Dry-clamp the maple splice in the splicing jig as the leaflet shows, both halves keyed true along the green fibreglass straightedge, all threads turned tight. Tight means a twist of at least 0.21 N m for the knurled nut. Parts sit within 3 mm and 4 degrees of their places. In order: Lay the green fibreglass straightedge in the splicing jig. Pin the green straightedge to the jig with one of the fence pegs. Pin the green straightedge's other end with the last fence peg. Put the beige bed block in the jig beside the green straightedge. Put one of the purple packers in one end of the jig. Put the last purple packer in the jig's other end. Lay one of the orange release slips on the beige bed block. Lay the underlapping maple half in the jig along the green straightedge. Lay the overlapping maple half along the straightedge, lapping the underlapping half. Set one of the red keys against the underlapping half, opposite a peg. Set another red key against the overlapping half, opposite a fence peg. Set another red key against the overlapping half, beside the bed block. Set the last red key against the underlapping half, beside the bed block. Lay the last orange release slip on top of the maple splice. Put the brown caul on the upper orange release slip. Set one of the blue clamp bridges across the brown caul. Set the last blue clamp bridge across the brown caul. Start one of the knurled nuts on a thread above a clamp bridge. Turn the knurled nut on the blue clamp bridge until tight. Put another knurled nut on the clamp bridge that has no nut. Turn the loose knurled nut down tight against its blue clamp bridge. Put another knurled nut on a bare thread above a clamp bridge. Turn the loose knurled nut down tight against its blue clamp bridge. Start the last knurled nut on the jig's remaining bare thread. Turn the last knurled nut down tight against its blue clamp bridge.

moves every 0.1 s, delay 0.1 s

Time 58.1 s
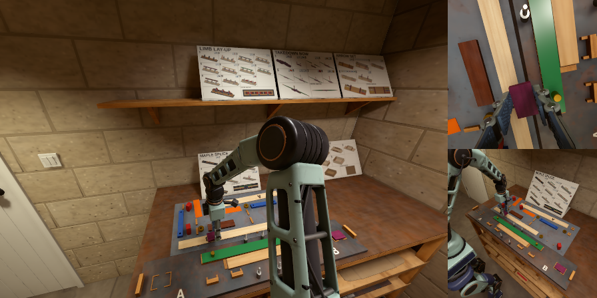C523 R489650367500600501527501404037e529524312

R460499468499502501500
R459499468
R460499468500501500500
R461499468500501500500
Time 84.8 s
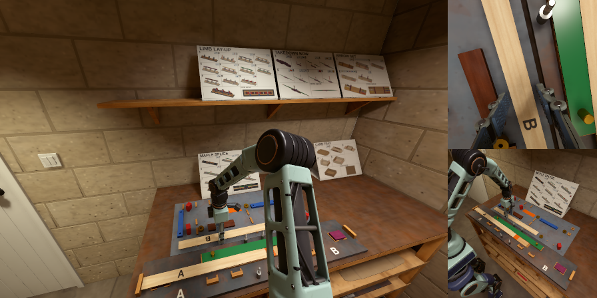C523 R495662376500600500523500403049e531533323

hold
R500500500500500500477
hold
hold
hold
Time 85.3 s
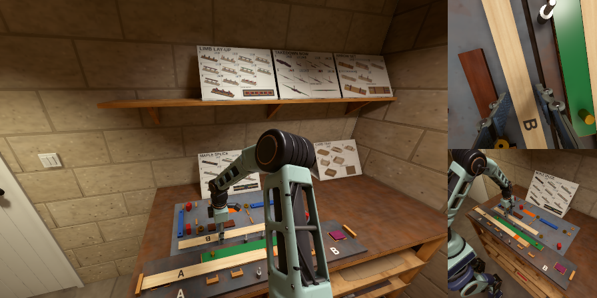C523 R495662377500600500523500403042e531533323

hold
hold
R500493500
R500482500
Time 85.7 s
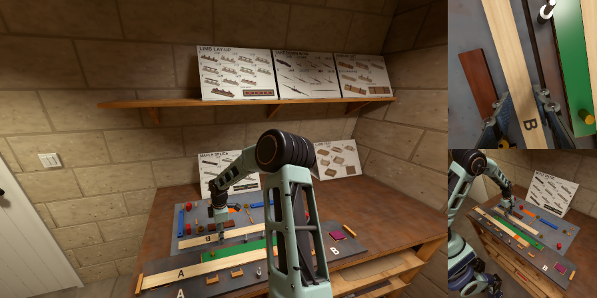C523 R495662377500600500523500403037e531533323

R500468500
R500456500
R500449501
R500447500
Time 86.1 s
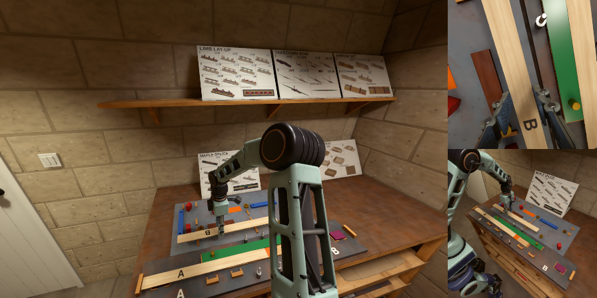C523 R495649377500600501523501403037e532527316

R502448500499502500500
R507449500499505500500
R512458500500510500500
R518478499500515500500
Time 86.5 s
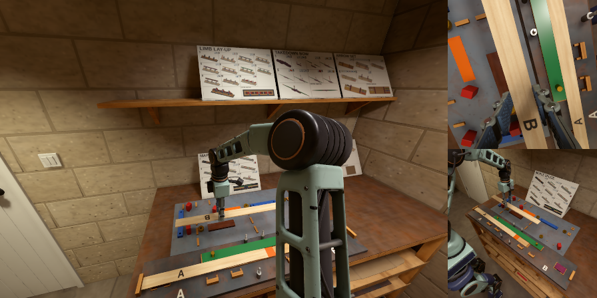C523 R496626376499600500520501402037e532520304

R521492499499517500500
R522498499499518500500
R523500498500518499500
R523500498500519499500
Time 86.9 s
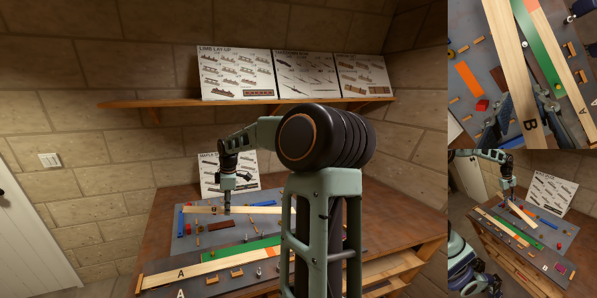C523 R505620376499600500496500400037e533517299

R522500499500518500500
R522500499500518500500
R522500498500518499500
R521500498500518499500
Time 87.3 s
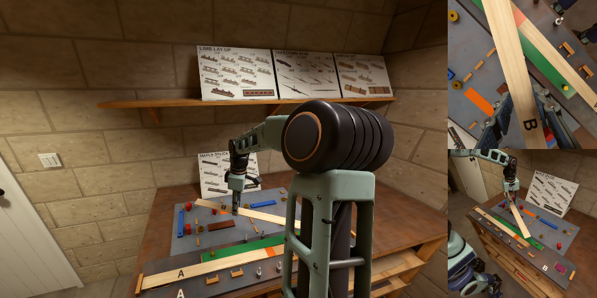C523 R515620375499600500468500405037e534516296

R522500499499518500500
R522500499499518500500
R522500498500518500500
R522500498500518499500
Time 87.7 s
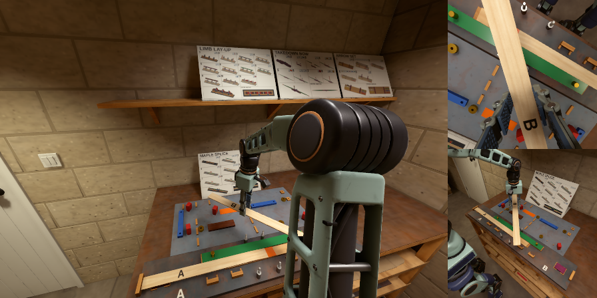C523 R524620374499600500443499418037e535515294

R523500498500518499500
R523500499500518500500
R521500498500518500500
R522500498500518500500
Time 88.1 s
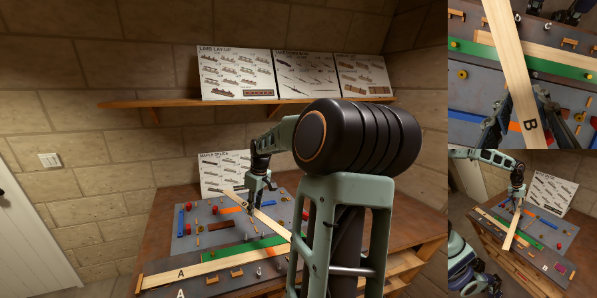C523 R534620374499600500423500437037e536515293

R522500499500518499500
R522500499500518499500
R522500498500519500500
R522500498500518500500
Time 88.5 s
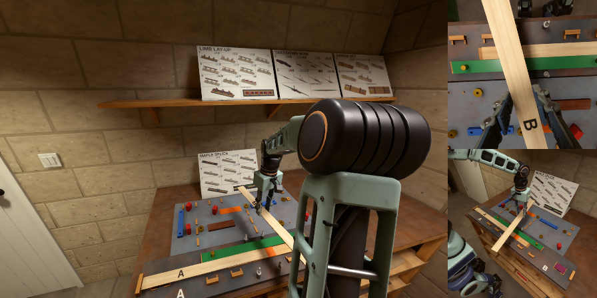C523 R544620373500600500408500461037e537515293

R522500499500518500500
R522500499500518500500
R522500499500518500500
R522500498500518499500e508502501
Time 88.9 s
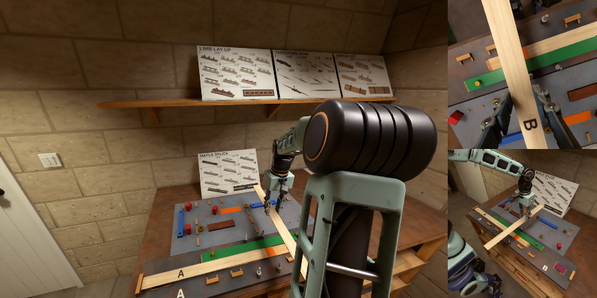C523 R554620372499600500401499488037e539515293

R522500498499518499500
R522500498500518500500
R522500499500518500500
R522500499500518500500
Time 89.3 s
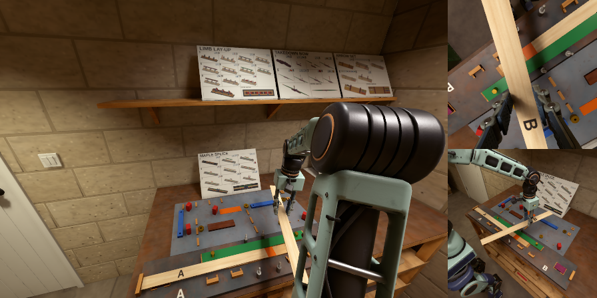C523 R563620371499600500401499516037e542516293

R522500499500518500500
R521500499500518500500
R522500498500518499500
R522500498500518499500
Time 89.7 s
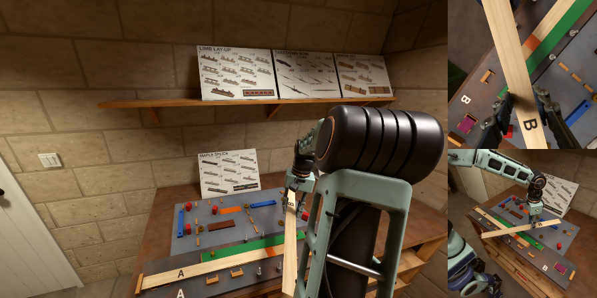C523 R573620371499600500409499542037e544517295

R522500499500518500500
R522500499500518500500
R523500498500518500500
R522500498500518500500
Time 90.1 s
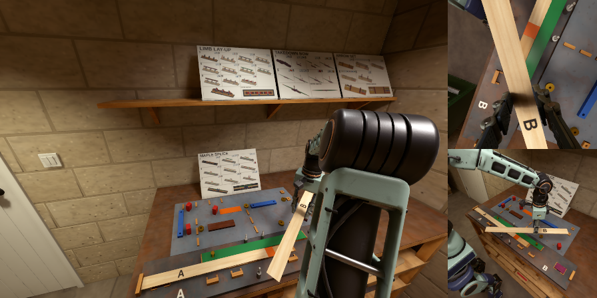C523 R583620370499600500424499566037e547518297

R521500499500518500500
R522500499500518499500
R522500499500518499500
R522500498500519500500
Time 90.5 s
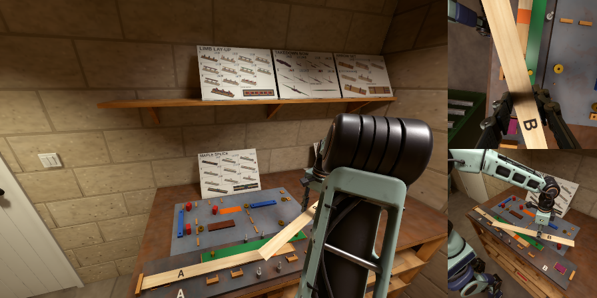C523 R593620369499600500445499584037e549520299

R522506498500518500500
R522516498500517500500
R517530499500513499500
R508543500500507499500
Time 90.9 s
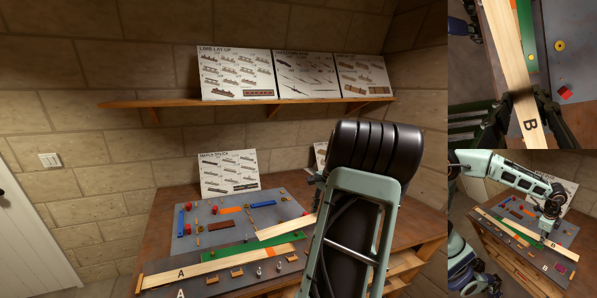C523 R602623369499600500471500596037e553523303

R502551500500503500500
R501552500
R501544499
R499532499
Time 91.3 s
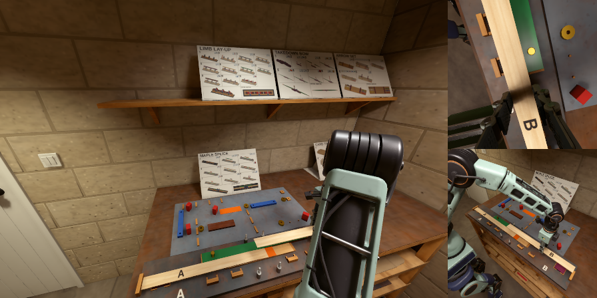C523 R605644369499600500477500597037e558529310

R499519500
hold
R500501500
hold
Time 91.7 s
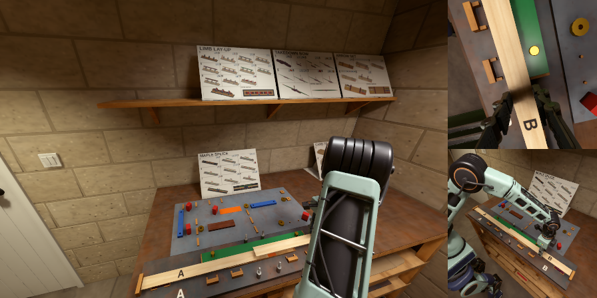C523 R605654369499600500477500597037e560533313

hold
hold
R503505499500500501500
R505510498501500502500
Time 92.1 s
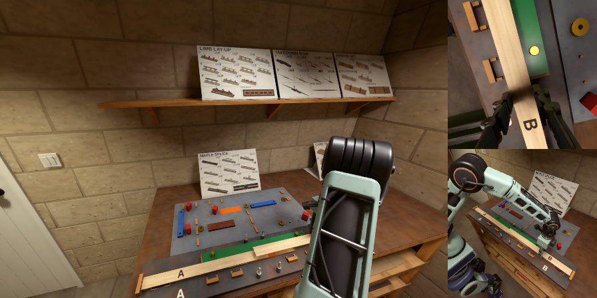C523 R605654369499600500477499597037e560533313

R504511498
R501508498
R500506499e505503500
R500504500
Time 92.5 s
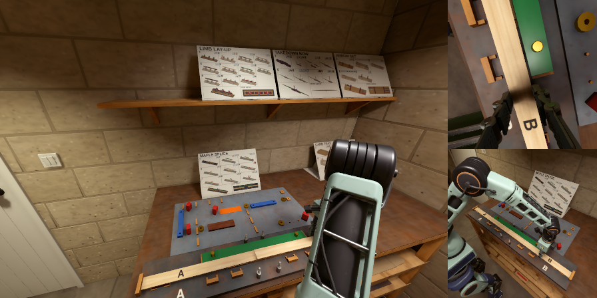C523 R606658368498600501477498597037e563535313

R500503501
R499501502
R499500503
hold
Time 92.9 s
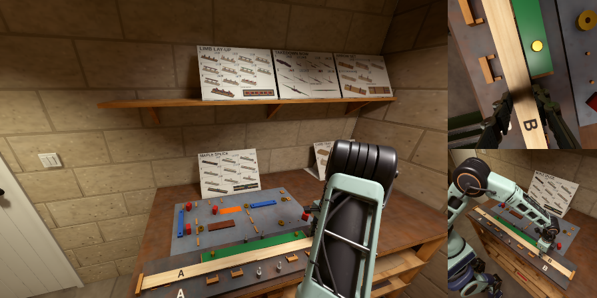C523 R606659368499600501478498597037e563535313

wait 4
R500501500
hold
hold
R500501500499500501511
hold
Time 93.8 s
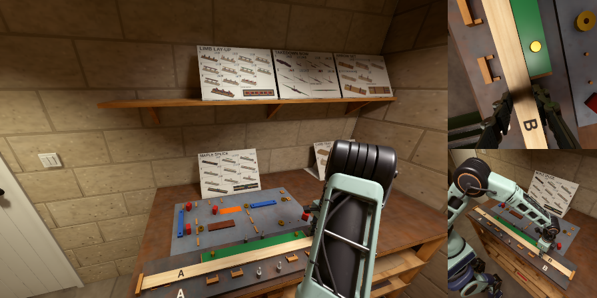C523 R606659369498600501477498597037e563535314

hold
hold
R500494500
R499483500
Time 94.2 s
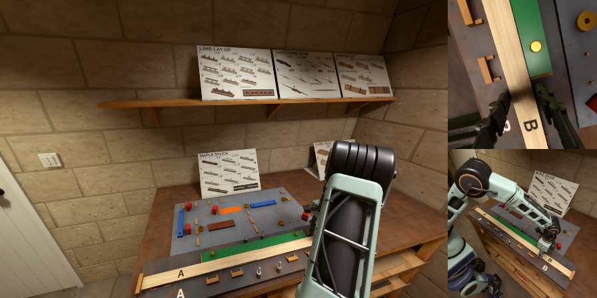C523 R606659369498600500477499597048e564536314

R492472501
R480466502
R467470503
R456484504500499500500
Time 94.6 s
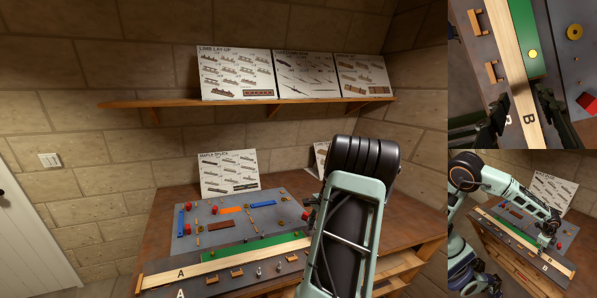C523 R602648369498600501477499597048e559530310

R450495504
R448499505500499500500
R448500505500499500500
R448500505499499500500
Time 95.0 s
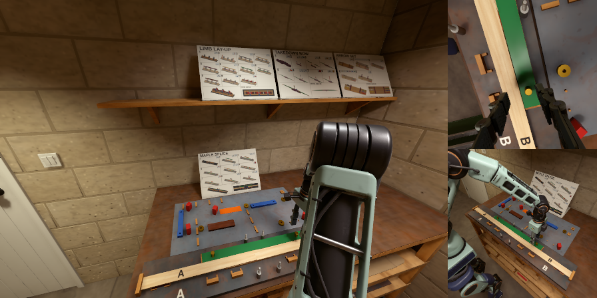C523 R581644371498600501476498597048e548524307

R448500505499499500500
R448500505500499500500
R448500504500499500500
R447499505500499501500
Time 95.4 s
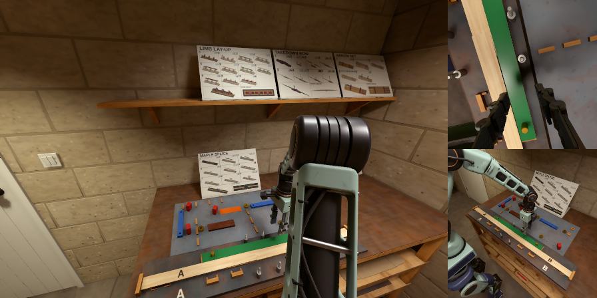C523 R558644373499600501475499597048e538521306

R447500505500498501500e486498500
R448500505e486499502
R449500505500499500500e483501503
R447500505500499500500e482502504
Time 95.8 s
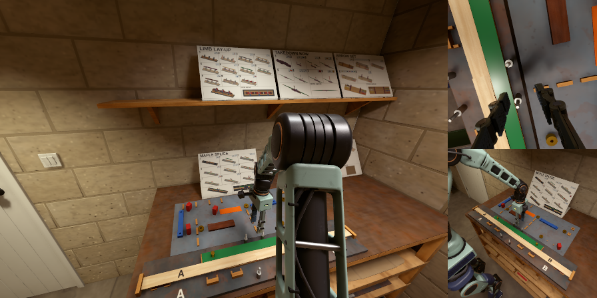C523 R535644376499600501473499596048e530520306

R448500505500499500500
R449500505500499500500
R447500505500499500500
R447500505500499500500
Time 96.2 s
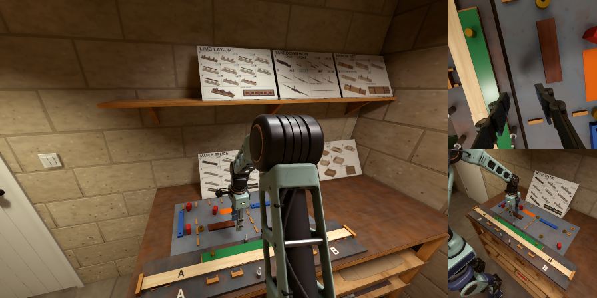C523 R512644378499600500472500596048e522521308

R448500505500499500500
R449500505
R449500505500499500500
R448500505500498500500
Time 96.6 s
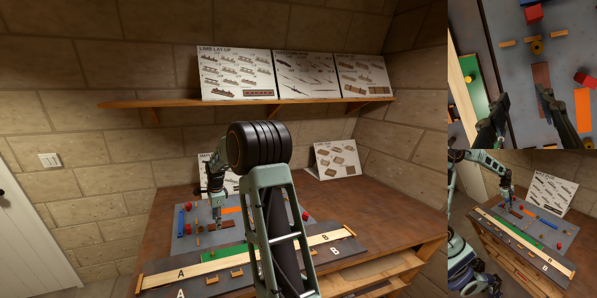C523 R488644380500600500471500596048e512525311

R449500505
R450500505
R457500504500499501500
R469501503
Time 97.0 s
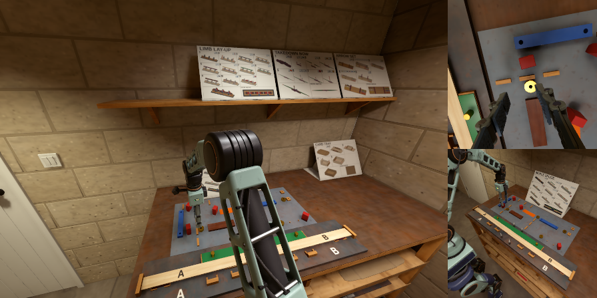C523 R466644382501600500469501595048e502530315

R481500502
R492500501
hold
hold
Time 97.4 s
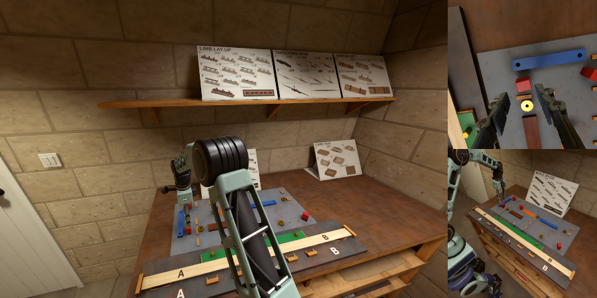C523 R457644383500600500468500595048e497534317

hold
R499510501501500500497e501504504
R498521502
R498525502501500500500
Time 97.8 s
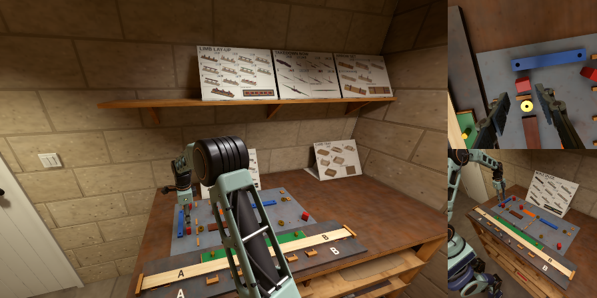C523 R456645383500600500468500595047e498534318

R498521501
R500518499
R501515500
R500509500
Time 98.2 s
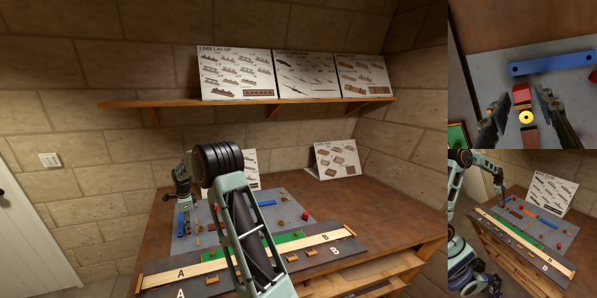C523 R456655384500600501468499595045e496538321

R500503500
hold
hold
hold
R500500500500500500473
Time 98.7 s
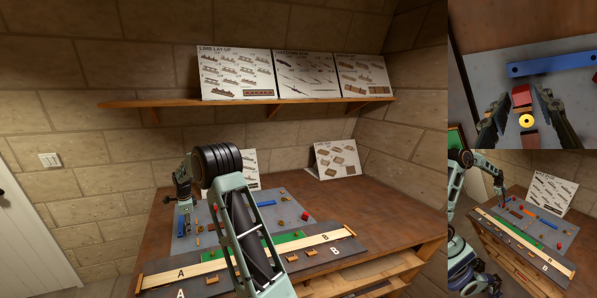C523 R456657384500600501468499595045e495539321

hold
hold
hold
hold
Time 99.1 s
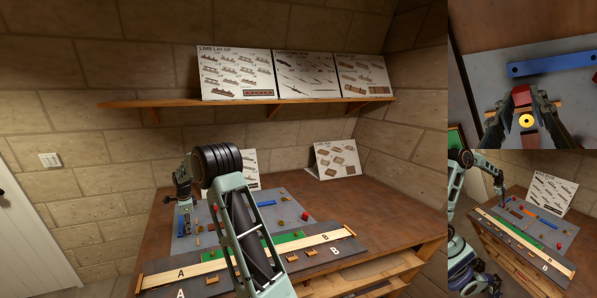C523 R456657384500600501468499595030e495538321

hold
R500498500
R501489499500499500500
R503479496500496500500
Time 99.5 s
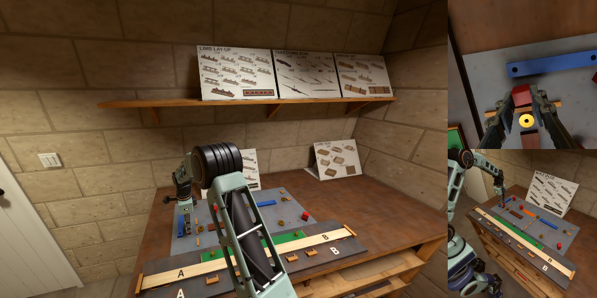C523 R456657384500600501468499595029e495538321

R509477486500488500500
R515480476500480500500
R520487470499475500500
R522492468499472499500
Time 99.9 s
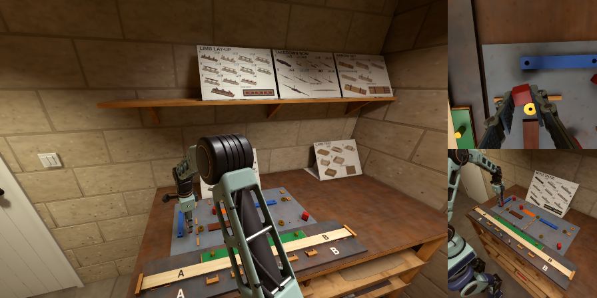C523 R460648378499600502452498588030e500531315

R522495467499472499500
R522495466499472499500
R523494467499472500500
R522495467498472500500
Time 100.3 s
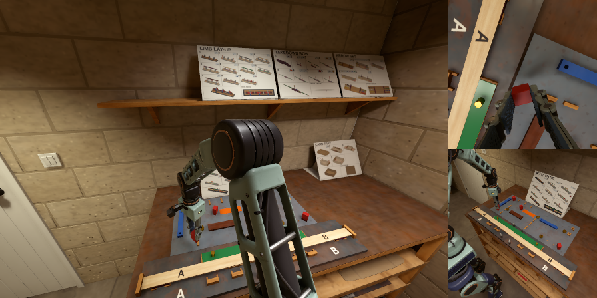C523 R469645364500600502420499560029e509522306

R522495466498471499500
R522495467499472499500
R522495468499472500500
R522496467499472500500
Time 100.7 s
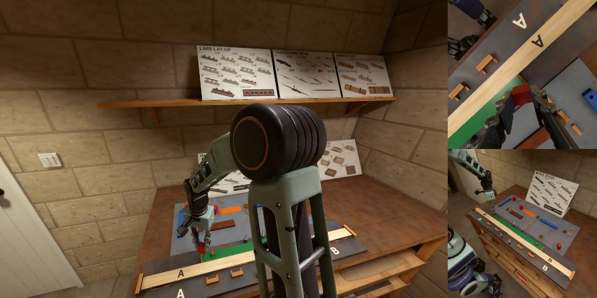C523 R479643349500600501402499521029e517515294

R520500470499475499500
R517506474499478499500
R510513485499486500500
R505518493499494500500
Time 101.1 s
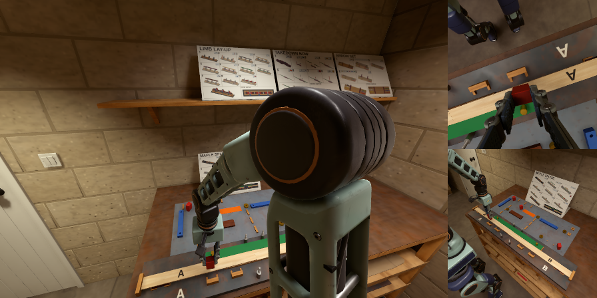C523 R487643336500600501401500483029e521511283

R501513498
R500504500
hold
hold
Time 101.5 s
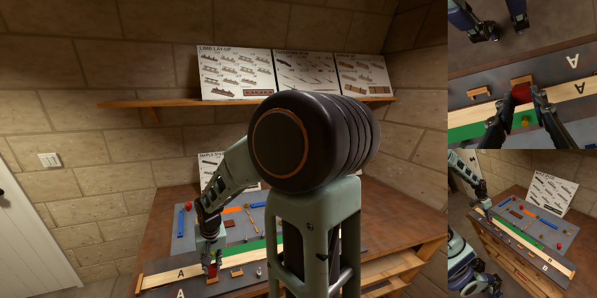C523 R489649334500600500403500478029e520512286

hold
hold
R498506501501500500500
R497511502501499501500
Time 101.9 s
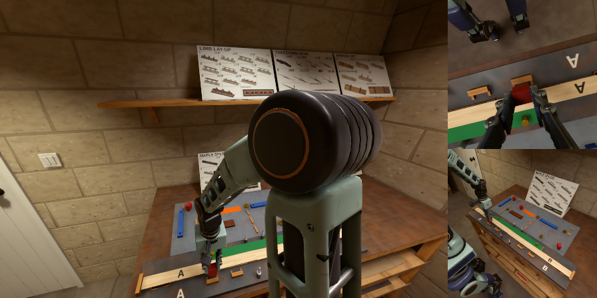C523 R489649335500600500402500478029e520512286

R498512501
R500510500
R500509500
R500509500e501503510
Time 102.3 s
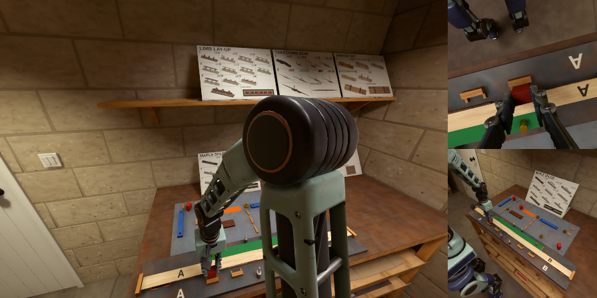C523 R488654335499600501403499477029e519514291

hold
R500503500
R500503500
hold
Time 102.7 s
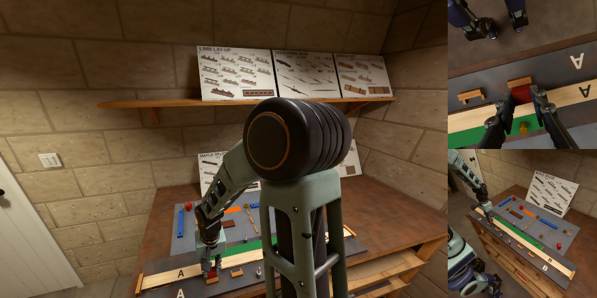C523 R488655335499600501403499477029e520514293

R500503500500500500517
hold
hold
hold
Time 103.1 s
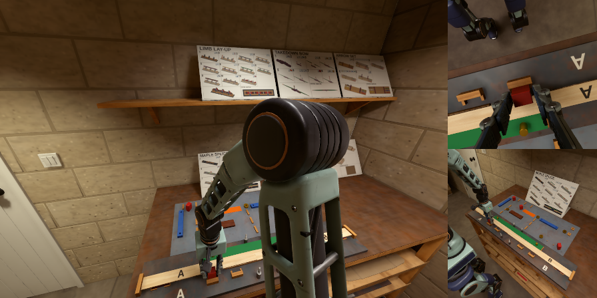C523 R488656335499600501403499477045e520514293

R500497500
R501488501500501500500
R505479503
R516475509500504500500
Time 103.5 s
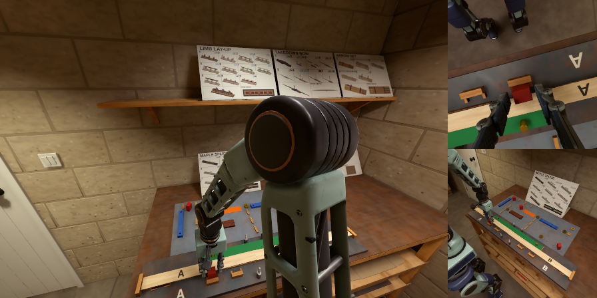C523 R488652335499600501403499478046e520514291

R528477515500506500500
R537486521500508499500
R543496525500510499500
R545500526499510500500
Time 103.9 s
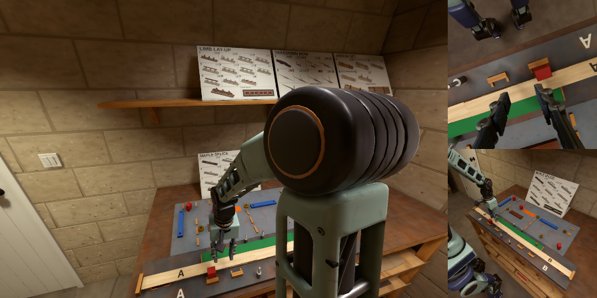C523 R501644343499600501401499487046e524511284

R545500526499510500500
R545500525500510499500
R546500526500510499500
R546500526501510499500
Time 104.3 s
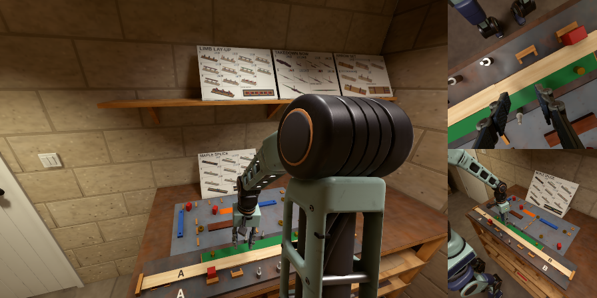C523 R522644354499600500400499503046e529513290

R546500526501510499500
R545500525500510499500
R545500526500510499500
R546500527500510499500
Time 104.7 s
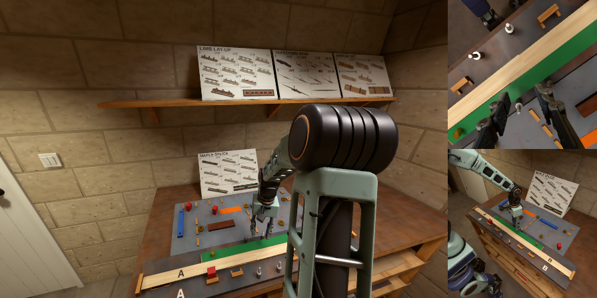C523 R542644365499600500402499518046e536516297

R545500526500510499500
R545500526501510500500e521514518
R545500526501510500500
R546500526500510499500
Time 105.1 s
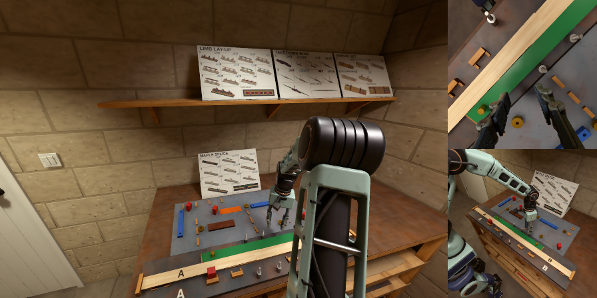C523 R563644376499600500406499533046e544522306

R545501527500510499500
R544501526501509499500
R546500526501510499500
R546500526501510499500
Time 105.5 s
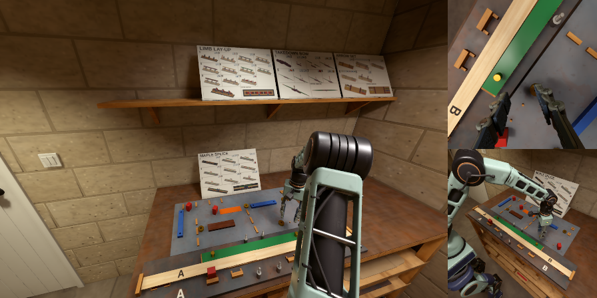C523 R583644388499600500412500547046e552531315

R546500526500510499500
R544500525500510499500
R540500524501509499500
R533500519501507499500
